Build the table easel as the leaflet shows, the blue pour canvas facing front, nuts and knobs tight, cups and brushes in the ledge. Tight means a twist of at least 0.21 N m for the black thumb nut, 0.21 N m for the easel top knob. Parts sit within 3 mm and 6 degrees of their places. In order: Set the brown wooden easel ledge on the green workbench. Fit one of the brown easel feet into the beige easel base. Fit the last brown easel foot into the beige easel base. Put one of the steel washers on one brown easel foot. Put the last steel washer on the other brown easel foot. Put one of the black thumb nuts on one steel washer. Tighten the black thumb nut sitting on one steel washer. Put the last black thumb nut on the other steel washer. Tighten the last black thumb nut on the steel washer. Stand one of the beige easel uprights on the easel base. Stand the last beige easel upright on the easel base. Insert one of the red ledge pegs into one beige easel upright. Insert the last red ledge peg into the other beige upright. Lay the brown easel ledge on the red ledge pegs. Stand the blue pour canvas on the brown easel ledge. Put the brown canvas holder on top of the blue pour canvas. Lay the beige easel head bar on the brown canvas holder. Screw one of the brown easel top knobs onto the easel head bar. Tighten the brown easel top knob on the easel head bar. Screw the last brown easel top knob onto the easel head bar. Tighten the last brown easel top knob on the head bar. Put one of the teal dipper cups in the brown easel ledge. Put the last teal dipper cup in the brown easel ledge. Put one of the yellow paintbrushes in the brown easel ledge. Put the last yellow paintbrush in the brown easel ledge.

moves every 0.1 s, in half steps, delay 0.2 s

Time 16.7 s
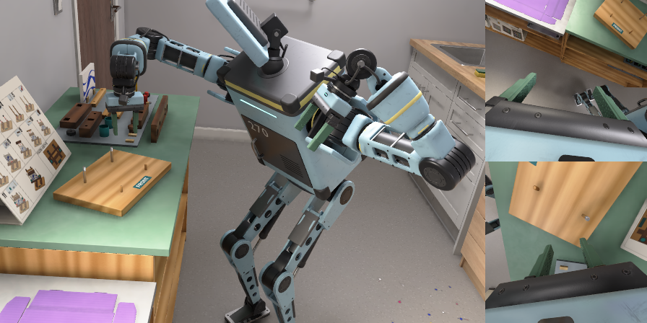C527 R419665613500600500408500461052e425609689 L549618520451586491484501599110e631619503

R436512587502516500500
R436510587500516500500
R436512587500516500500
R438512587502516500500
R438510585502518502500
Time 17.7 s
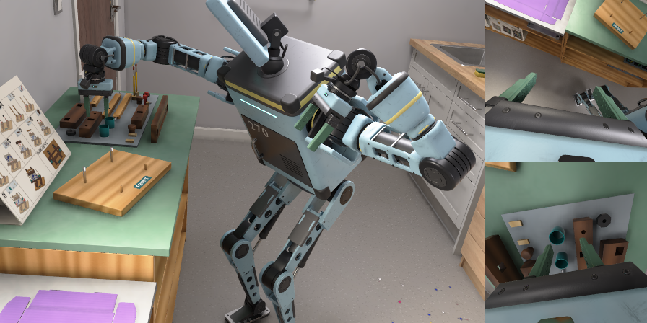C527 R383671659501600500400501491052e435622716 L549618520451586491484501599110e631619503

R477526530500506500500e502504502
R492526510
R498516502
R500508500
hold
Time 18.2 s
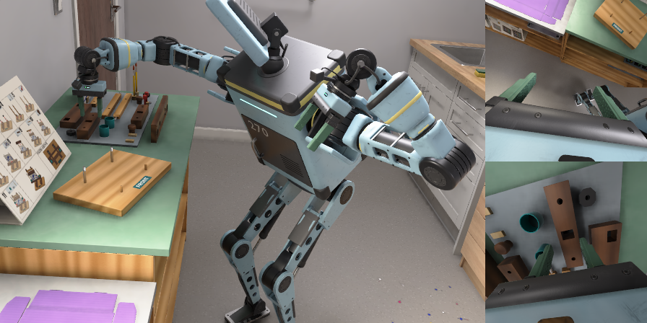C527 R376677669501600500400501498052e436622718 L549618520451586491484501599110e631619503

hold
R498490492502500502504
R496482484
R491480468
R489486460
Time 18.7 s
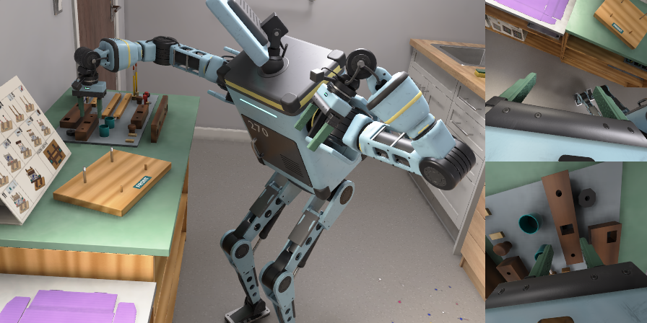C527 R375676668500600500400500498056e436622718 L549618520451587491484501599110e631619503

R491502470
R496518490
R500516500
hold
R500500500
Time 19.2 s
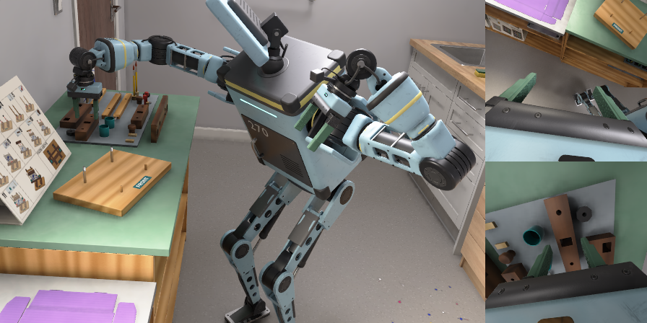C527 R374676662500600501400500498056e433621712 L549618520451587491484501599110e631619503

hold
R500502500
R500510500
R500518500
R500524502500502502500
R500528502
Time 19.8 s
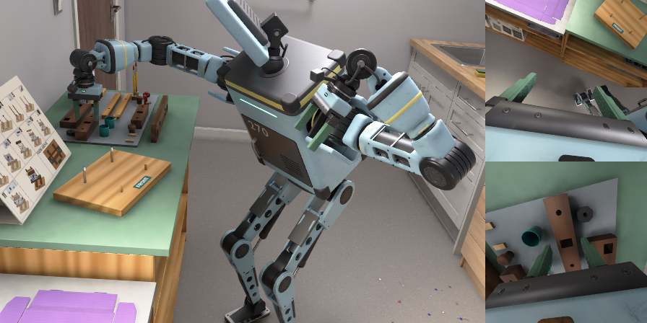C527 R374678662500600500400500498056e433621713 L549618520451586491484501599110e631619503

R500530500
R500528500
R500524500
R500520500
R500512500
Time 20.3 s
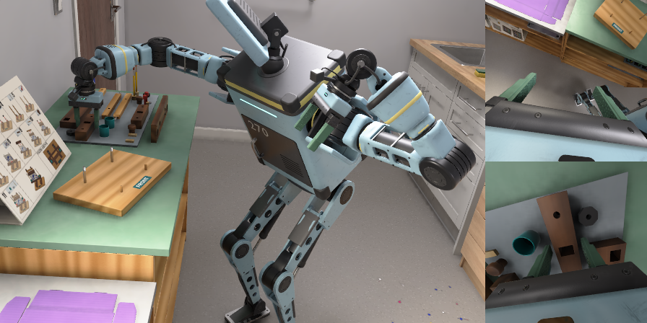C527 R374685662499600501400499499056e433623713 L549618520451587491484501599110e631619503

hold
hold
R500500500500500500460
R500500500500500500460
R500500500500500500460
R500500500500500500460
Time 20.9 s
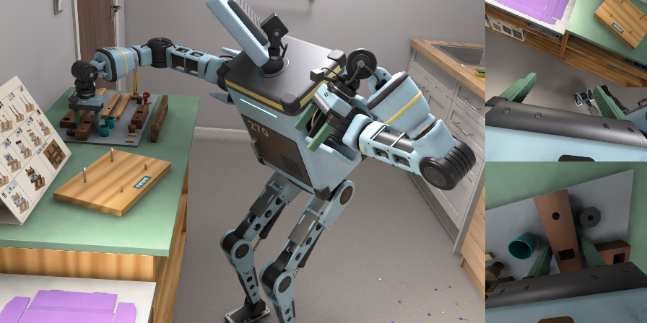C527 R374687662499600500400499499055e433623713 L549618520451586491484501599110e631619503

hold
hold
R500486500
R500472498
R502460490500496500500
R508456478500492498500
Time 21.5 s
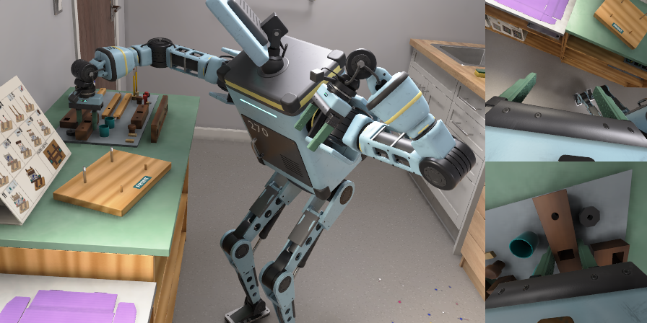C527 R374685662499600500400499499040e433623713 L549618520451587491484501599110e631619503

R519458450500482500500
R528464425502474500500e485478470
R534464411502468500500e479472458
R534462405500466500500e479474454
R536464403498466500500e479476450
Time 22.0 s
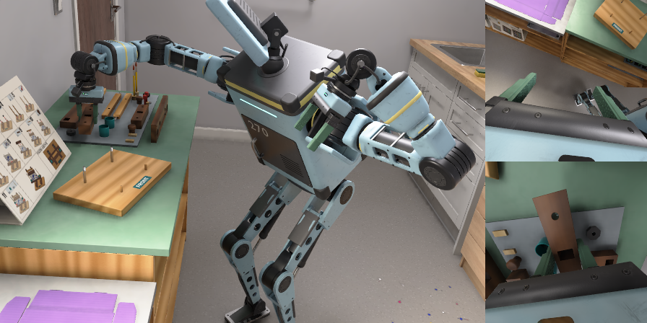C527 R379675650499600501401499484040e431620709 L549618520451587491484501599110e631619503

R536464403500466500500
R536464403500468500500
R536466403500468498500
R536470401500466498500
R536476401500466500500e486476424
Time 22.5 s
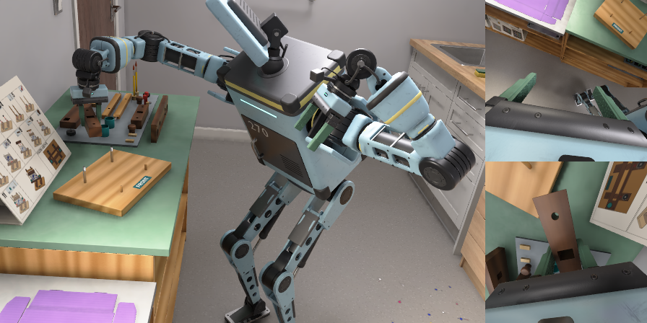C527 R389666624499600501411499454040e426613695 L549618520451587491484501599110e631619503

R538484399500466500500e490478422
R538490399498466500500e492484418
R538498399498466500500e496488416
R536500399500466500500
R536504399500466500500
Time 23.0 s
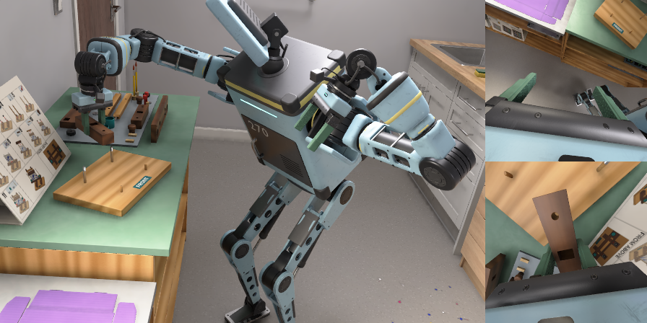C527 R400661597500600500430500428040e422608674 L549618520451587491484501599110e631619503

R538504397500466500500
R538506399500468502500
R536504401498468502500
R532506409498470500500
R528508423500474500500
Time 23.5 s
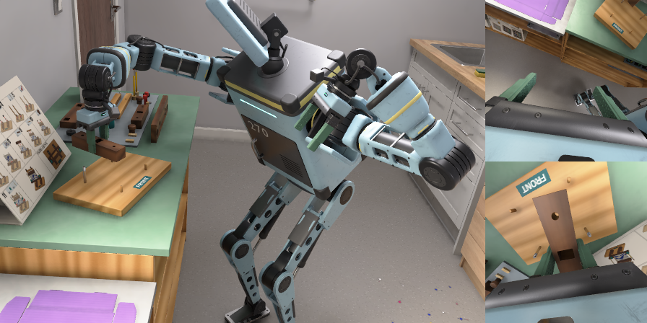C527 R411663570499600501456500410040e425608649 L549618520451587491484501599110e631619503

R517518454500484500500
R506522484
R500518500
hold
hold
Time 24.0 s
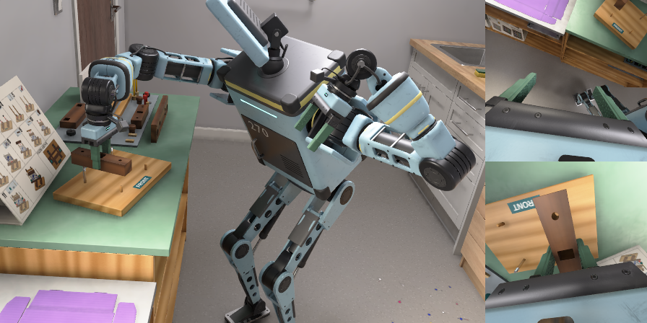C527 R416667557500600500471500404040e429611633 L549618520451587491484501599110e631619503

hold
R500506502
R500512504
R500514504
R500514502
R500518500
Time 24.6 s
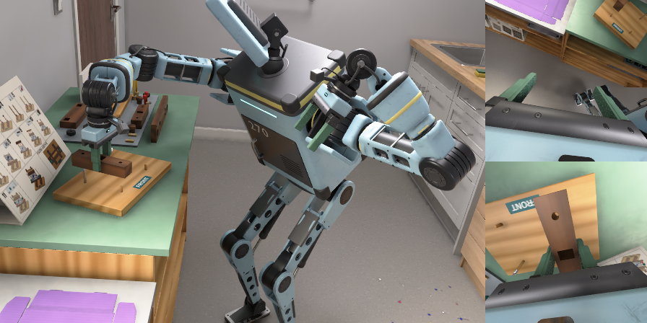C527 R416669557500600500470500404040e429612634 L549618520451587491484501599110e631619503

R500522500e500502500
R500526500
R500528500
R500534500
R498538500
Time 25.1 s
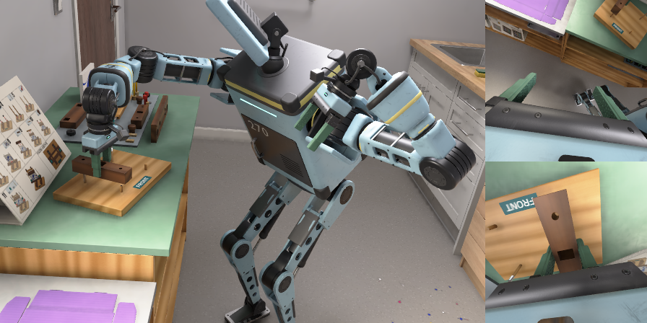C527 R416674557500600500470500404040e428613634 L549618520451586491484501599110e631619503

R498540502
R498546502
R498544502
R498542502
hold
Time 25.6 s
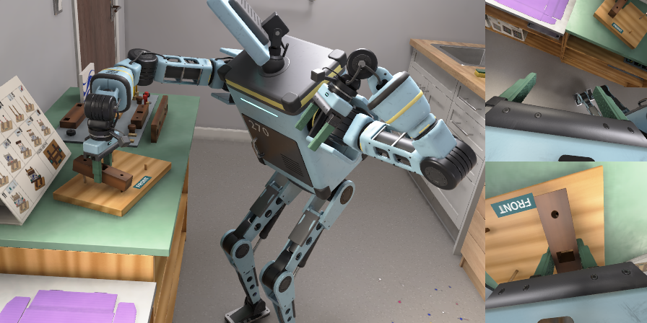C527 R416678557499600499470499405040e428616634 L549618520450586491484501599110e631619503

hold
hold
hold
R500518502
R500506502
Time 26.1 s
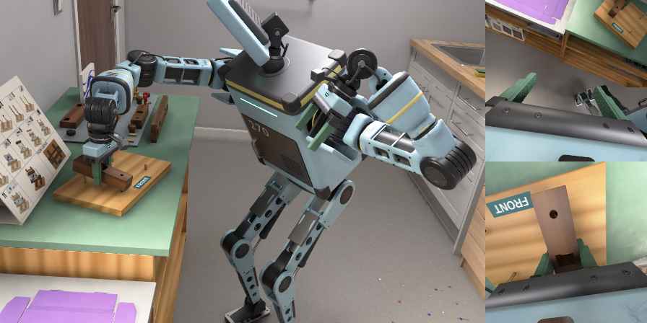C527 R416680557499600499470499405040e428617634 L549618520450586491484501599110e631619503

R500494502
R502480500500500498500
R500466500
R500458500
R500462500
R500468500
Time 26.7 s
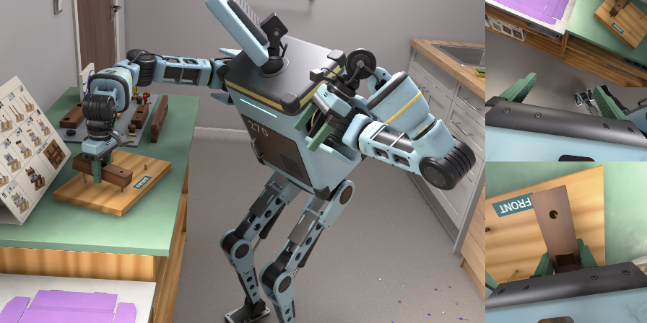C527 R416677557500600500470500405040e428615634 L549618520451587491484501599110e631619503

R500470500
R502476500
R502486500
hold
hold
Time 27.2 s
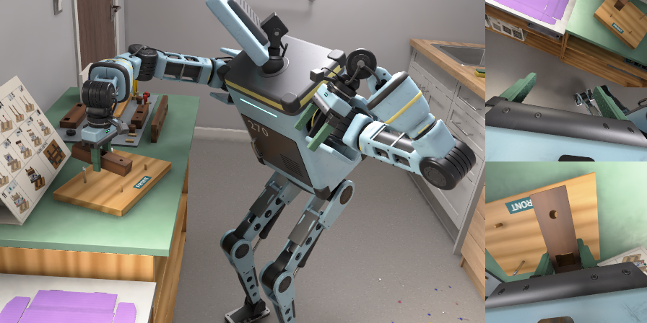C527 R416668557500600500470500405040e429612634 L549618520451586491484501599110e631619503

hold
R500506500498500496500
R500514500498500490500
R500520500496500486500
R502520500496500486500
R500518500496500488500
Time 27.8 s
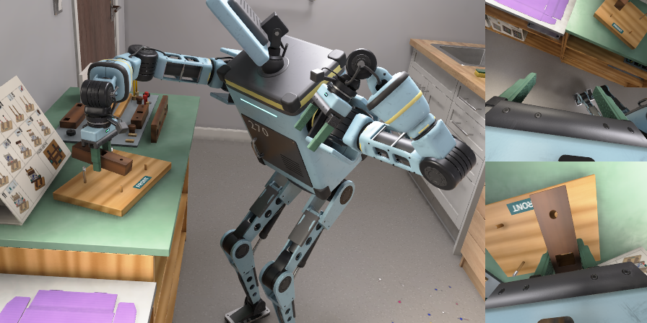C527 R416669557503600499470500404040e428613635 L549618520451586491484501599110e631619503

R502516500496500488500
hold
R500502500
hold
hold
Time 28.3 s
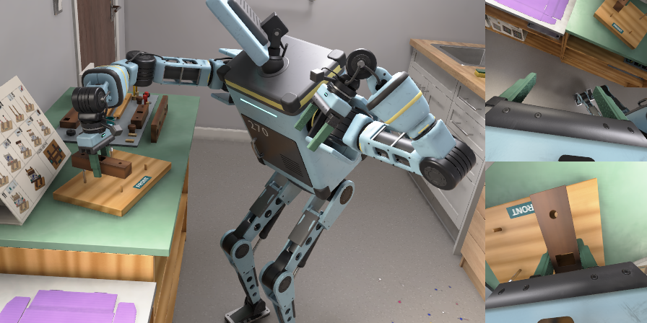C527 R417674557514599496470500405040e427617635 L549618520451587491484501599110e631619503

R502504500
R502510498502500500500
R500516500
R500520500
R500526500
R500532500
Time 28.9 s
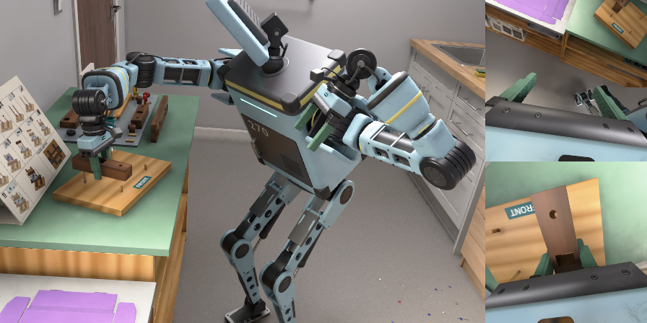C527 R417676557514599497470501404040e428618635 L549618520451587491484501599110e631619503

R500534500
R500532500
R500526500
R500522500
R500520500
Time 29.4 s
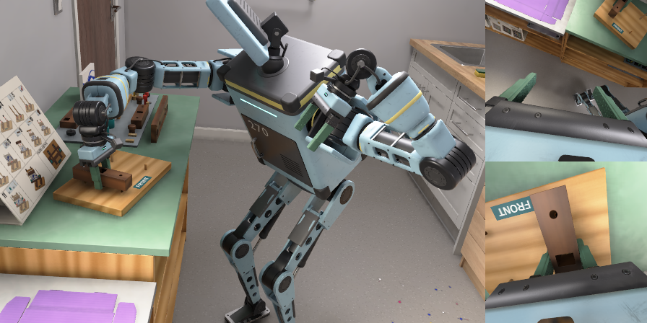C527 R417684557514599497470501405040e427622635 L549618520451587491484501599110e631619503

R500524500
hold
hold
R500514500
R500504500
R500490500
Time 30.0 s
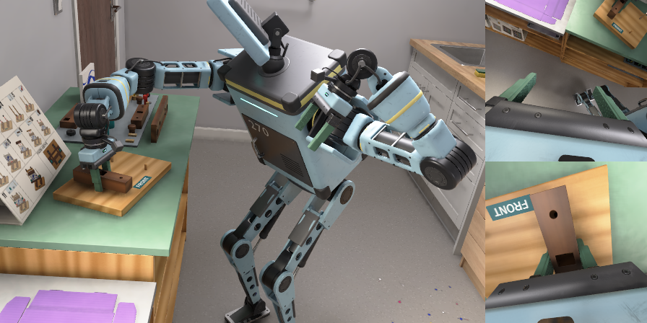C527 R417685557513599496470500405040e427623634 L549618520450586491484501599110e631619503

R500476500e502480502
R500464498
R502462498
R500464500
R500466500
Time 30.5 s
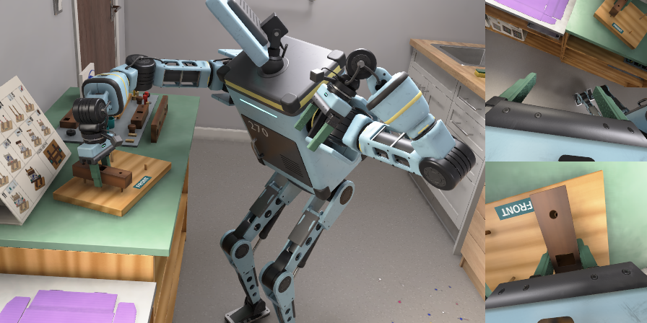C527 R417680557514599497470501405040e427620634 L549618520451586491484501599110e631619503

R500470500
R502476500
R500486500
R500494500
hold
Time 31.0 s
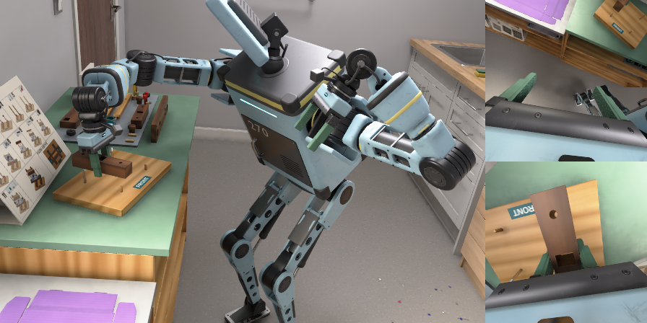C527 R417673557514599497470501404040e428616635 L549618520451586491484501599110e631619503

hold
R498504500
R498510502498500500500
R498514502
R500514500
R502518500
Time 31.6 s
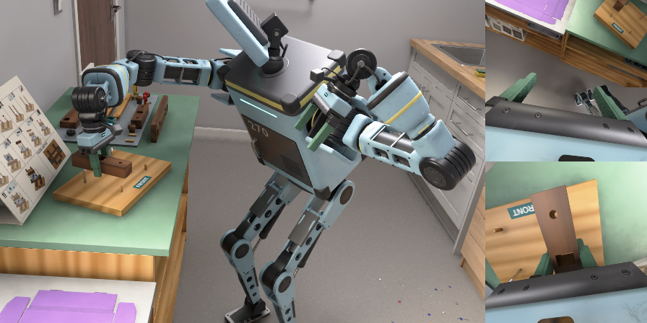C527 R417673557514599496470500404040e428617635 L549618520451587491484501599110e631619503

R500526500
R498530500
R500530500
R500534502
R498540502
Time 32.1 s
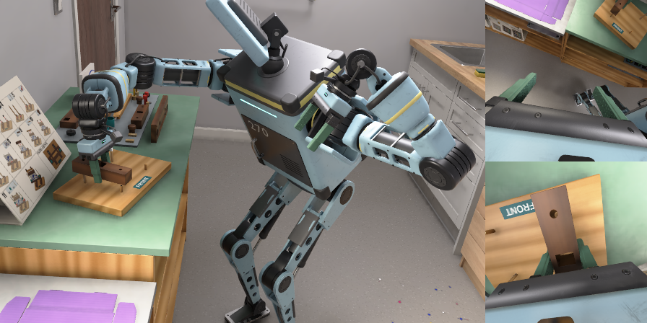C527 R417679557514599496470500405040e427619635 L549618520451586491484501599110e631619503

R498546502
R498550502
R498550502
R496502498500500500500
hold
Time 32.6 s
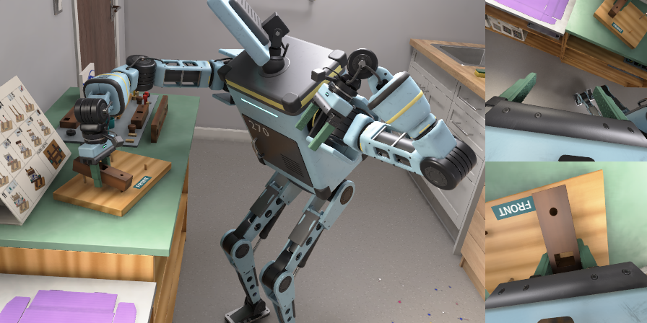C527 R417682557513599495470499405040e427621635 L549618520450586491484501599110e631619503

hold
hold
hold
R496494498
R498486498
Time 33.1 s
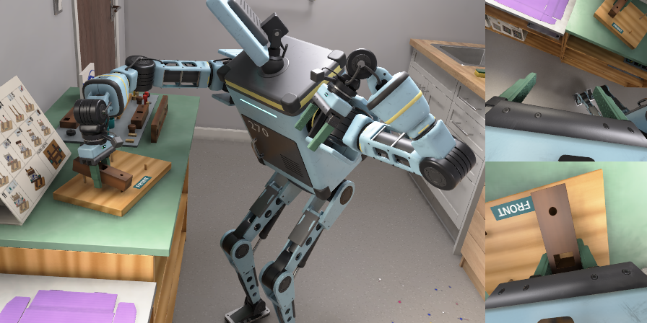C527 R417682557513599494470499405040e427621636 L549618520451586491484501599110e631619503

R498474500502498500500
R498466500
R498466500
R498470500
R500474500500498500500
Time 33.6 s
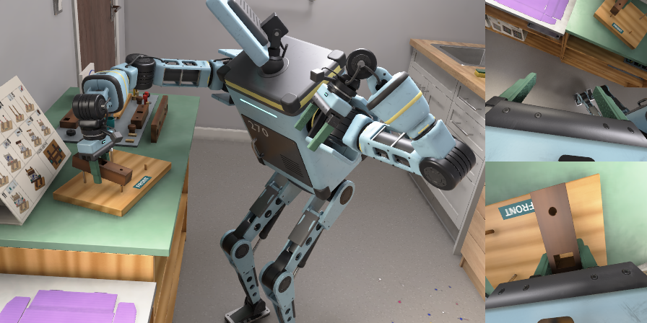C527 R417678557514599495470500405040e427620635 L549618520451586491484501599110e631619503

R500480500
R500488500502500500500
hold
hold
hold
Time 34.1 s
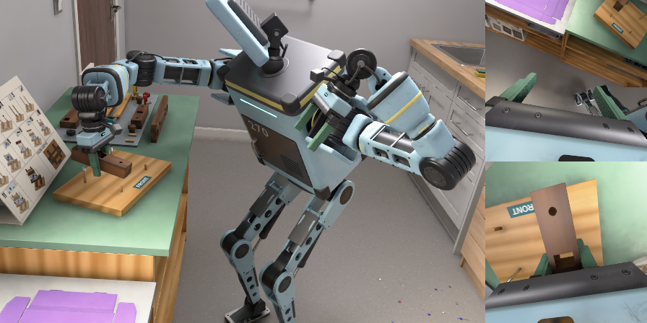C527 R416672557513599496471500404040e428617635 L549618520451587491484501599110e631619503

R504504500496500490500
R506508500494500482500
R504510502494502482500
R504508500496502486500
R504510500498500492500
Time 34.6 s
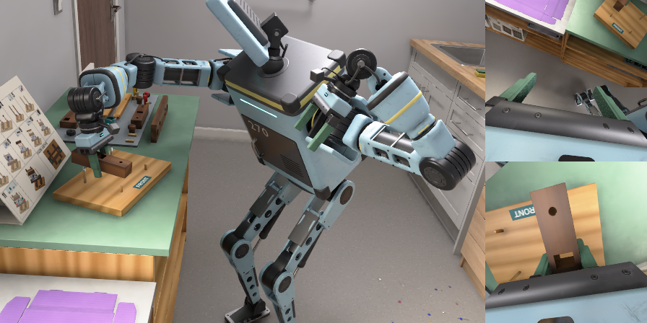C527 R417674557522597494471500404040e427619635 L549618520451587491484501599110e631619503

R504508500
R500504500
hold
hold
hold
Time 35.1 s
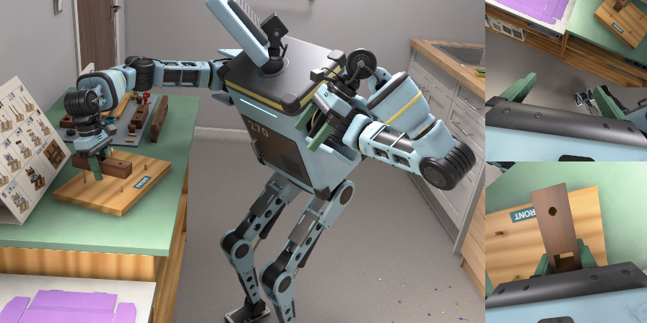C527 R418676557526596492471500404040e427621636 L549618520451586491484501599110e631619503

R500504500
R500508500
R500510500500500498500
R502510500
R502514500
R500518500
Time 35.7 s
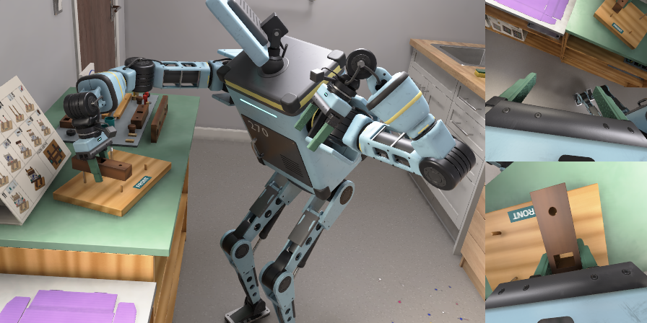C527 R418677557527596492471501404040e427622635 L549618520451587491484501599110e631619503

R498520500
R500520500
R500518500
R500516500
hold
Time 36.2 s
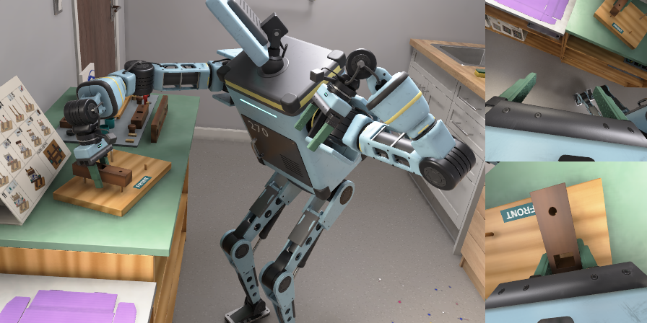C527 R418683557527596492471501404040e427625635 L549618520451587491484501599110e631619503

R500502500
hold
hold
R500500500500500500510
R500500500500500500503
hold
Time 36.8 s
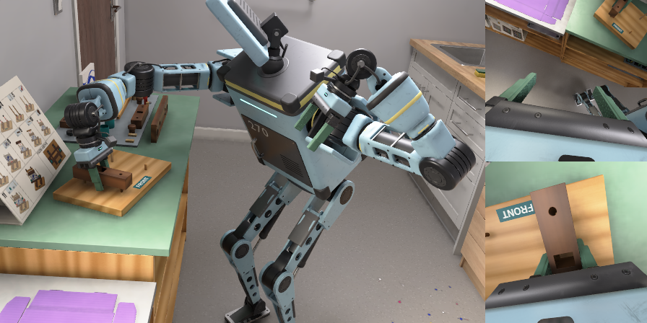C527 R418684557527596492471501404040e427626635 L549618520451587491484501599110e631619503

hold
hold
hold
R500500500500500500509
hold
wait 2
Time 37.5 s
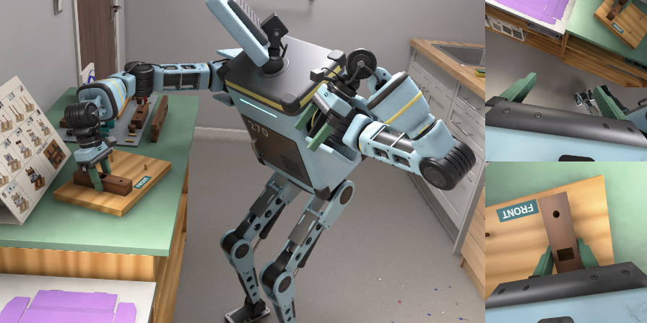C527 R418684557527596492471501404045e427626635 L549618520451587491484501599110e631619503

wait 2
R496488502
R492474502
R488454504
R486442512500502500500
R489444538502508502500
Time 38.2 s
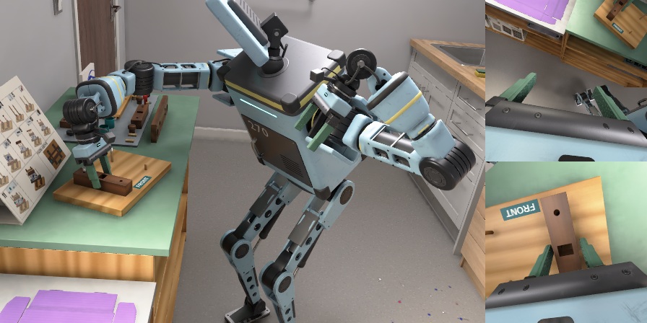C527 R416681557527596492470500404052e427625635 L549618520451587491484501599110e631619503

R495458568506516502503e480464574
R500470590508522502500
R502476600508526502500
R504484604508526504500
R504486606508526504500
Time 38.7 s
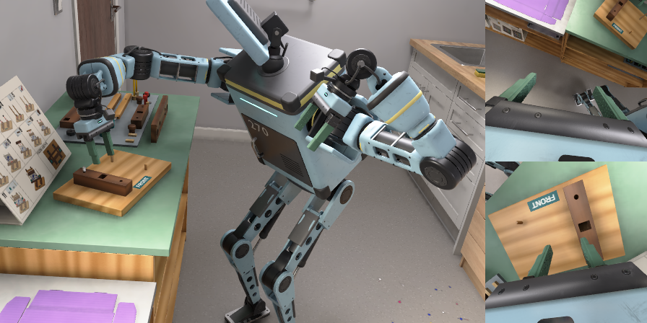C527 R414668573524597493458503409055e423616649 L549618520451586491484501599110e631619503

R504490608508528502500 L500500500
R504494606508528502500
R504498606506526504500
R504500606506526504500
R504502606506526504500e528502597
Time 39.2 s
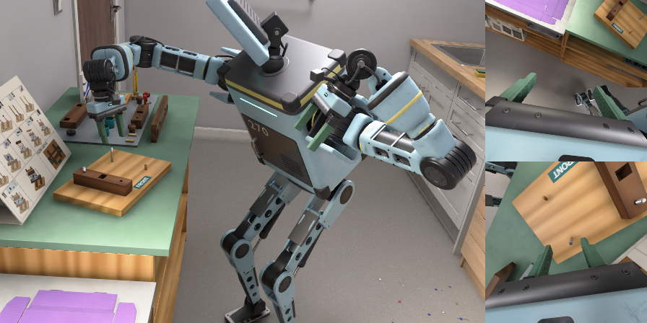C527 R415665601518598494437507423055e421614678 L549618520451586491484501599110e631619503

R504500606506528504500
R504500606506528504500
R502500606506526504500
R502500606506526504500
R504500604506526504500
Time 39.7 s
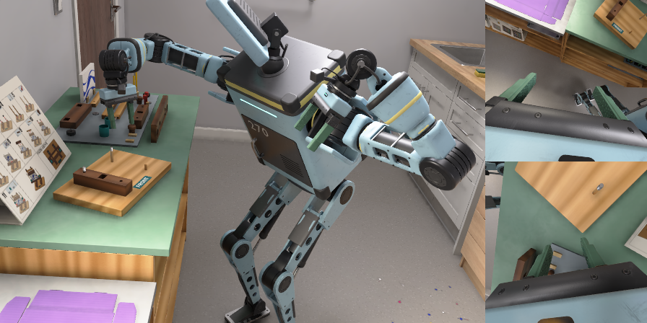C527 R415665630512599494419506442055e429617705 L549618520451586491484501599110e631619503

R504500604508526502500
R504502606508526504500
R502504604506526504500
R502506606506528504500
R504510606506528504500
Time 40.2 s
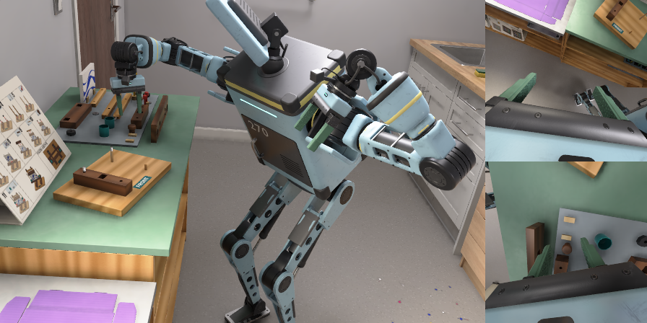C527 R415665658506600497407505463055e443625726 L549618520451586491484501599110e631619503

R504516606504526506500
R504520604504526506500
R504522600504526506500e575512538
R504524582502522504500e569494533
R503528564502516504500e554492523
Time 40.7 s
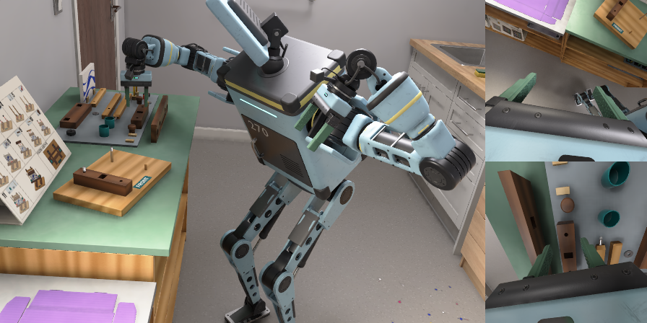C527 R415669686501600500401501488055e463634741 L549618520451586491484501599110e631619503

R501528534502508502500
R498528512
R498516500
R500506498
hold
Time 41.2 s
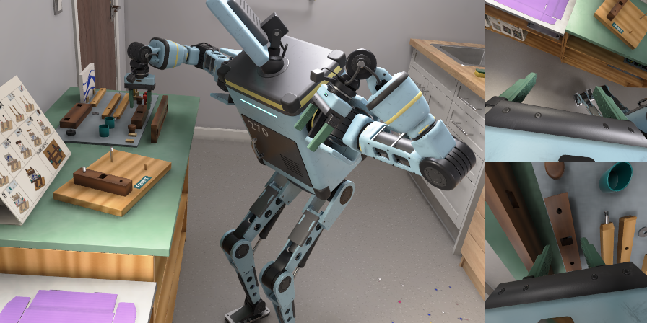C527 R415676698500600501400500498055e475633746 L549618520451587491484501599110e631619503

hold
R500508500
R498518500
R498524500
R498528500
R500530500
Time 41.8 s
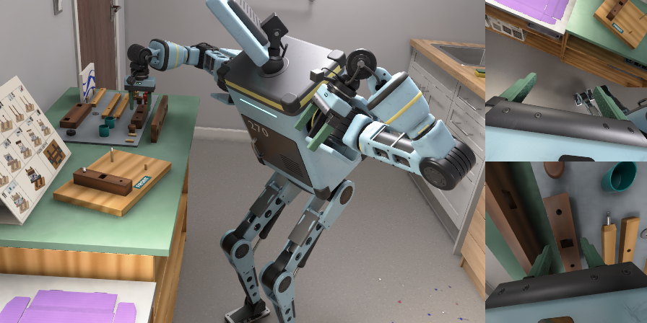C527 R415678698500600501400500498055e475633747 L549618520451586491484501599110e631619503

R500528500
R500524500
R500518500
R500510500
hold
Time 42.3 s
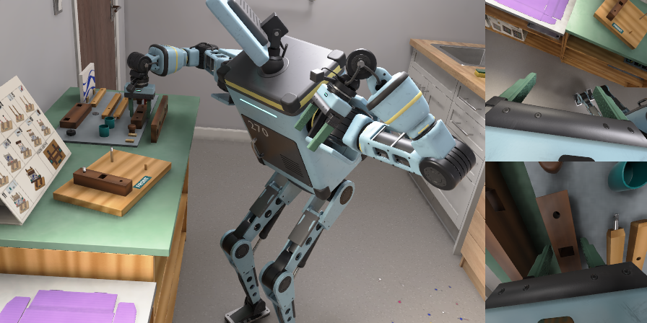C527 R415686698500600501400500498055e475632747 L549618520451586491484501599110e631619503

hold
R500500500500502500460
R500500500500502500460
R500500500500500500460
R500500498500500500490
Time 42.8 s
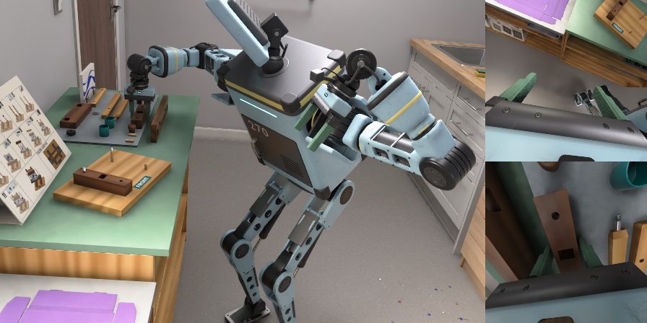C527 R415687698500600501400500499043e475632747 L549618520451586491484501599110e631619503

R500500498498500500490
R500500500498500500490
hold
R500500500500500500500
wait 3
R500488500e502508500
R500474500
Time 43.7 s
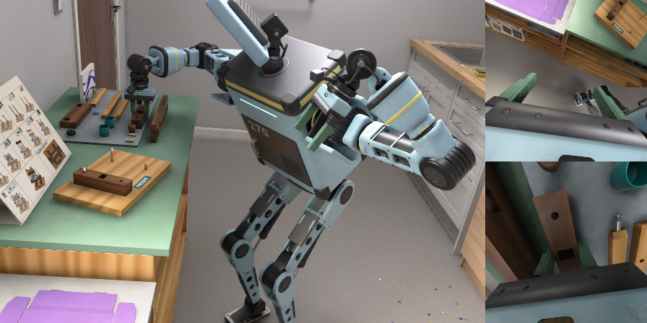C527 R415687698500600501400500499040e475632747 L549618520451587491484501599110e631619503

R500458494500496500500
R502448486500492500500
R503438466500484500500
R505430444500476500500e456496483
R504426428500468500500e439494475
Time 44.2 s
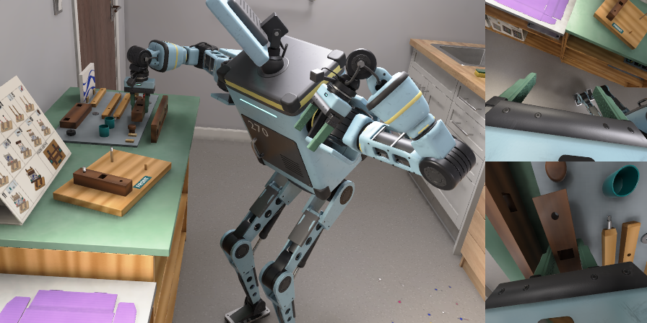C527 R415677695499600500400499495040e474632746 L549618520451587491484501599110e631619503

R506428424500466500500e433488467
R508438414500464498500
R508452406500464498500
R508470398500464500500
R510484396500466500500
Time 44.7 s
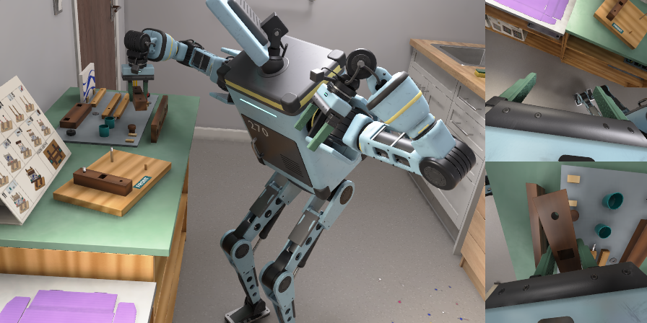C527 R418659675500600500406500465040e459630739 L549618520451586491484501599110e631619503

R510494394500466500500
R510498394498466500500
R510498392498466500500
R510500392500468500500e440476413
R508500392500468500500
